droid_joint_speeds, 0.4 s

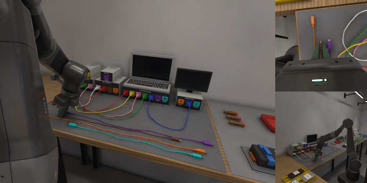R joints -47 22 97 29 51 -76, 341 340 15, -12 42 -90, 96 28 0, 10. Torso joints 312. Base. Camera 27 -227 392, 79 46 -40, 53 -85 6

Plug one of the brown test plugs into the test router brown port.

[-0.01, -0.02, 0.00, -0.02, 0.00, 0.06, 1.00, 0.000, 0.000, 0.000, 0.000]
